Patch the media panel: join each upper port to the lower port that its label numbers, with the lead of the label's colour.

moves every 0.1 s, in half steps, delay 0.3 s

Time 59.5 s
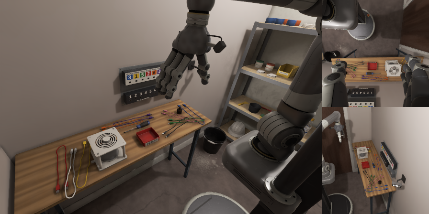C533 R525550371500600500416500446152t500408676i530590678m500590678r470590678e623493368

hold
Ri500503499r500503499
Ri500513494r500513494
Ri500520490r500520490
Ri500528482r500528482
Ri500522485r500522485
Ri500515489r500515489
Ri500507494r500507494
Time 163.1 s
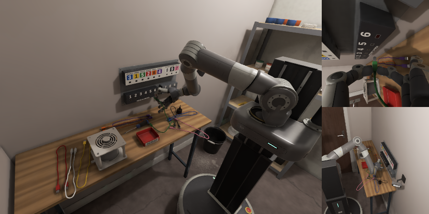C533 R501640497407536501536593508007t500483657i530604673m500513660r470604671e540542435

hold
Ri500507494
hold
hold
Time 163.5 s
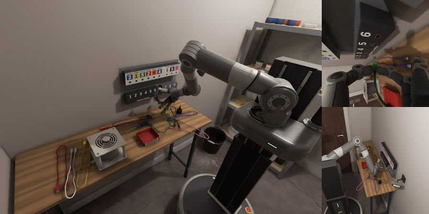C533 R501640497407536501536593508007t500483657i530611668m500513660r470623658e540542435

R496500505497500509500
R491502512493500519500
R491504514492500523500
R491502512491500524500
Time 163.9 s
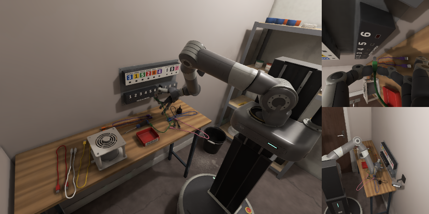C533 R501640497407536501536593508007t500483657i530613667m500513660r470626655e540542435

R490500511491500524500
R491502514492500523500
R490502516494500517500
R490500516498500512500
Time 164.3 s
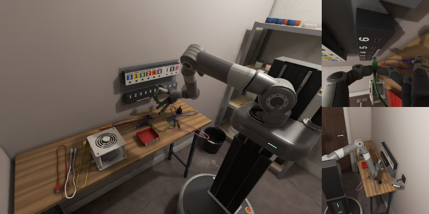C533 R499640499402521499521598503007t500483657i530612667m500513660r470626655e544548444

R488500515
R488500515499500502500e498512499
R488498515
R490500511
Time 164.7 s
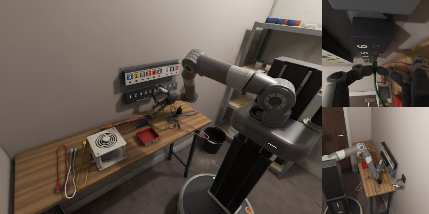C533 R496640503400507498507600498007t500483657i530612667m500513660r470626655e547554450

R495500507
hold
hold
R494500504
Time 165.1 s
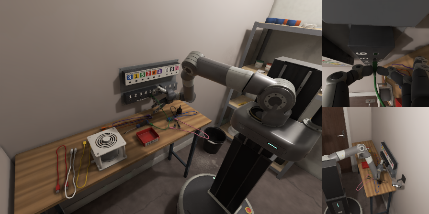C533 R494640506400506498506600498007t500483657i530612667m500513660r470626655e547557451

R488500508
R488500510
R485500512
R483500513
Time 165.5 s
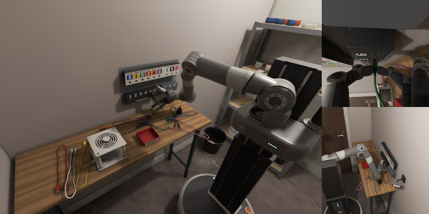C533 R494640506400506498506600498007t500483657i530612667m500513659r470626655e547557451

R483500513
Ri500507494
R487500512
hold
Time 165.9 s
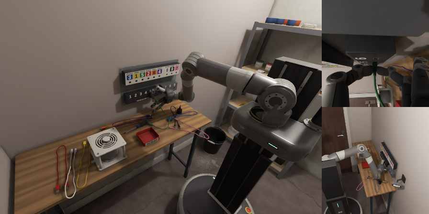C533 R492641507400506498507600498007t500482657i530612667m500513659r470626655e547557451

R488500510i500507494
hold
Ri500507494
Rt500507497i500505496m500490496
R493500506t500502499i500502499m500496499
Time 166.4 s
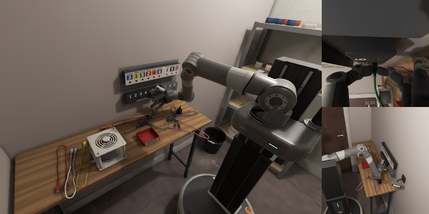C533 R492641508400507499507600498007t500482656i530614666m500513658r470626655e547558451

R499500502t500499500i500499501m500501500
Rt500498500m500502500
R501498503t500497500i500499501m500503500
R511498506t500497500
R523498508m500502500
R538496501t500500499
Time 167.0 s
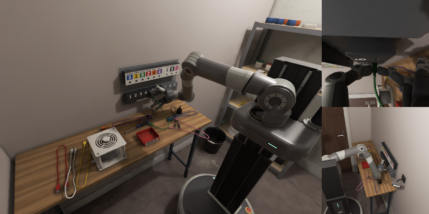C533 R492641508400506499507600498010t500481657i530614666m500514659r470626655e547557451

R546492491t500500501i500505496m500503500r500499501e506492507
R550488480i500507494m500503501
R551486472i500506495
R546486474i500505496r500499501
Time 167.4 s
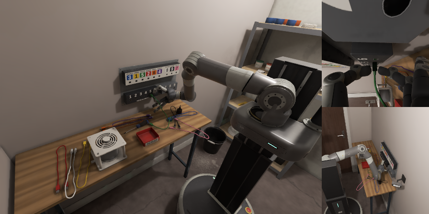C533 R497640509400507499507600498015t500478657i530613667m500517659r470626655e549557453

R537490480i500505496
R519496488i500505496
R506498496i500505496
Ri500505496
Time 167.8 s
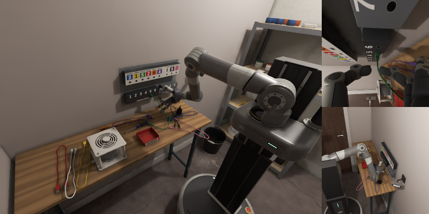C533 R507637504400507499507600498018t500478658i530616665m500519660r470625656e551551454

R500500500i500505496
hold
hold
hold
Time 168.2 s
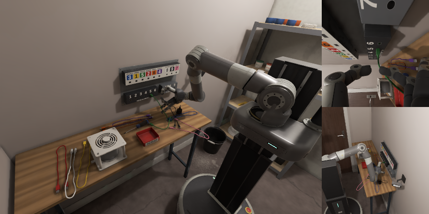C533 R510636502400507499507600498018t500478658i530621660m500519660r470625657e552550455

R501502498i500502498
hold
R500500500
Ri500503497
hold
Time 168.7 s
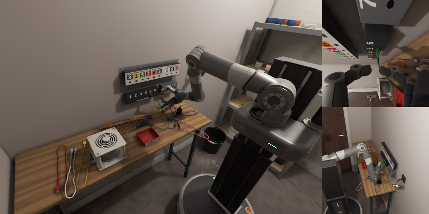C533 R510637502400507498507600498018t500478658i530623659m500519660r470625657e552550455

R504502500494500493500t500498500m500502500
R511508498485498482500
R519514494480498467500
R526520493475498452500e458484442
R530522494471500447500
R530520494468504448500
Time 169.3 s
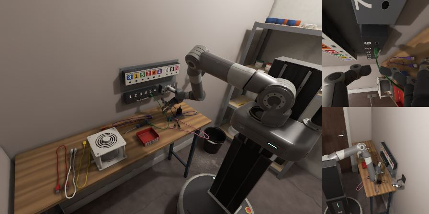C533 R511638502401513497513599493020t500477658i530623659m500521660r470625657e551549453

R529520496466508447500
R527520495466510447500e467514450
R527518495469512446500e466524447
R527516495474514443500e469524446
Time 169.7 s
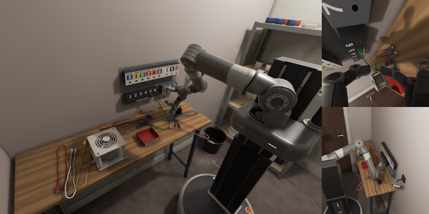C533 R518643501412547491548583472022t500476658i530622659m500521660r470625657e543546442

R527514495477516442500e471524445
R525514494481520442500e474538450
R525518494485520441500
R524528494490522441500
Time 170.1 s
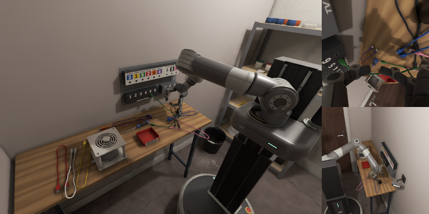C533 R525648499437576483572548450022t500476658i530622659m500521660r470624657e536550430

R520546492493520450500
R509566486495512466500
R501572485498506482500e497568484
R495564485498504493500r500501499
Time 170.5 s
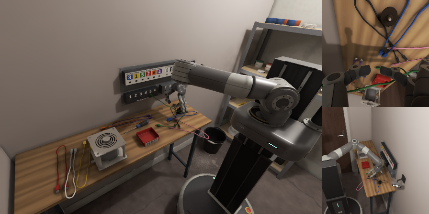C533 R532653498473594479575507434022t500476658i530622659m500521660r470624657e531560420

R496544488
hold
R501502498502498501500
hold
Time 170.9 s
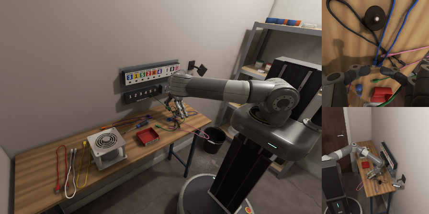C533 R533667495488597477570492429022t500476658i530622659m500521660r470624657e530574416

R500500500
R497490497
R493474491
R488460485
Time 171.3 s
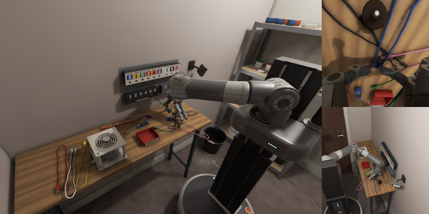C533 R532670495488597478570492429022t500476658i530622659m500521660r470624657e530575416

R489452483r500501499
R495450483
R510448489e496464488
R523446496
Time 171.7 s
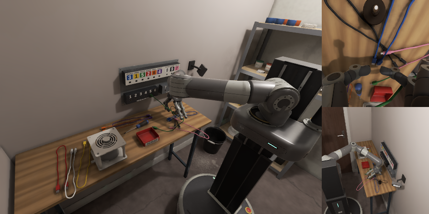C533 R531665493488597478570493429022t500476658i530622659m500521660r470624657e529571413

R530446498
R533450497
R530458498
R522470499
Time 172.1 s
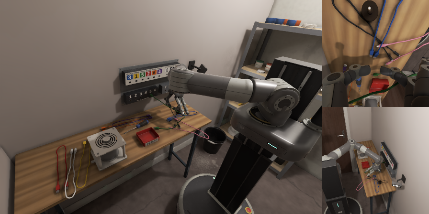C533 R532653490488597479571493429022t500476658i530622659m500521660r470625657e528563410

hold
Rr500501500
hold
R500500500r500499501
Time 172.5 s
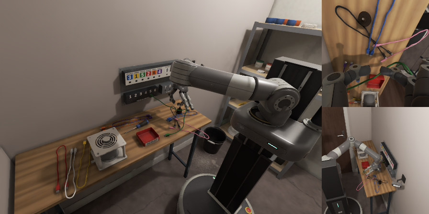C533 R539644490488597478570493429022t500476658i530622659m500521660r470625657e528555411

hold
hold
Re505472508
Re512446515
Re513444516
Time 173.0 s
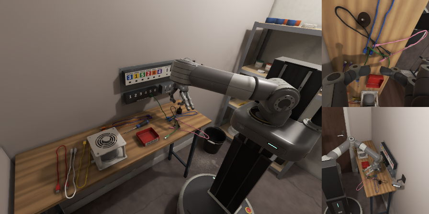C533 R539644490488597478571493430022t500476658i530622659m500521660r470625657e528554411

Re515446516
Re517446517
Re519450518
Re521452518
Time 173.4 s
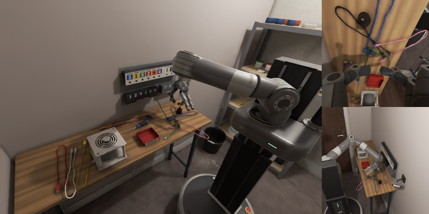C533 R539644490488597478571493430022t500476658i530622659m500521660r470624657e530546413

Re522454517
R500498500
hold
hold
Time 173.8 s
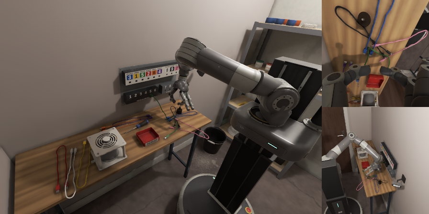C533 R539644490488597478571493430022t500476658i530622659m500521660r470624657e535534417

hold
hold
R515514506510506495500t500501500i500502498
R530532511521510491500t500505498i500501499m500492497r500498502
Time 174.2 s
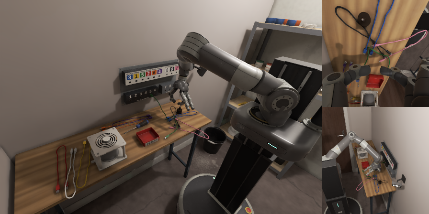C533 R539643490488597478571493430022t500476658i530622659m500521660r470624657e536531418

R539546515526514482500t500503500i500502498m500497500r500501500
R540556519527516474500t500506498i500502499m500491497r500498502
R527566514518510479500t500512495i500499501m500483491r500495505
R511570504t500501500i500503497m500498500r500499500
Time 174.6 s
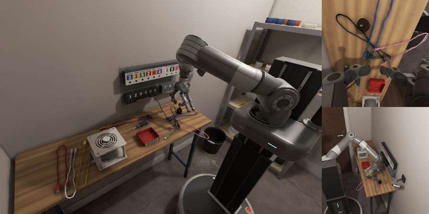C533 R542647492491599486568496427020t500477657i530622660m500520659r470624657e534534415

R506562502t500498502m500506504r500503497
R502546501
R501524498i500504496
R501508498
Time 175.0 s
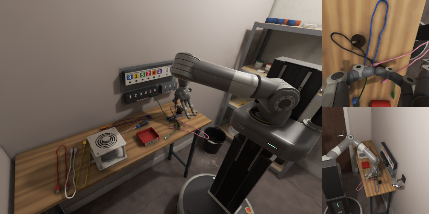C533 R548661495503600498561496421000t500485655i530622659m500507654r470620661e529549409

hold
hold
R501518498
R501534498
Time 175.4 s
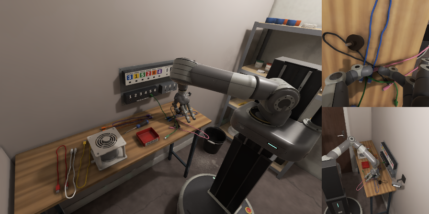C533 R549667495503600498561497421013t500481658i530622660m500517660r470625657e528553410

R500536500
R500530500
R500526500
R502522501
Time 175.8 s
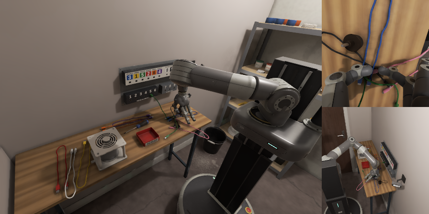C533 R549671494503600498561497421013t500481658i530622660m500517660r470625657e528556410

R502512501
hold
hold
hold
